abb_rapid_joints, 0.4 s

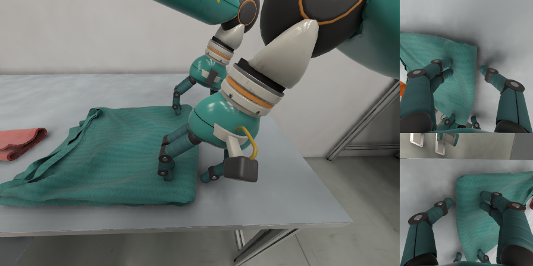R joints 66 29 -66 109 73 -72 -24, 311 81 190, -16 41 -90, -31 84 44, 50, tips 0 -34 146, 12 33 147, -12 33 146. L joints 90 30 -88 69 -95 97 -12, 495 148 193, -16 40 -90, 32 -85 -43, 49, tips 0 34 145, 12 -32 146, -12 -33 147. Torso joints 475. Base. Head 17 40. Camera 189 25 392, 73 23 -64, 29 -96 0
T_ROB_R: MoveAbsJ [66.2,28.8,-66.3,108.9,73.0,-72.4,-23.7], vmax, fine, tool0;
T_ROB_R: g_MoveTo 50.1;
T_ROB_R: Set_thumb [0.0,-34.2,145.7];
T_ROB_R: Set_index [11.5,33.1,146.6];
T_ROB_R: Set_middle [-11.5,32.7,146.4];
T_ROB_L: MoveAbsJ [89.9,30.0,-87.9,68.9,-94.7,96.8,-11.5], vmax, fine, tool0;
T_ROB_L: g_MoveTo 49.1;
T_ROB_L: Set_thumb [0.0,33.7,145.4];
T_ROB_L: Set_index [11.5,-32.3,146.3];
T_ROB_L: Set_middle [-11.5,-32.6,146.6];
Set_torso [474.6];
Set_base [0.0,0.0,0.0];
Set_head [17.1,40.2];

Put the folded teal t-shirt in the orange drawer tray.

T_ROB_R: MoveAbsJ [66.1,28.7,-66.4,108.8,72.8,-72.3,-23.7], vmax, fine, tool0;
T_ROB_R: g_MoveTo 50.2;
T_ROB_R: Set_thumb [0.0,-34.3,145.7];
T_ROB_R: Set_index [11.5,33.2,146.5];
T_ROB_R: Set_middle [-11.5,32.8,146.3];
T_ROB_L: MoveAbsJ [89.8,29.9,-87.9,68.8,-94.8,96.7,-11.6], vmax, fine, tool0;
T_ROB_L: g_MoveTo 49.2;
T_ROB_L: Set_thumb [0.0,33.1,145.5];
T_ROB_L: Set_index [11.5,-31.7,146.2];
T_ROB_L: Set_middle [-11.5,-32.3,146.6];
Set_head [17.1,40.1];
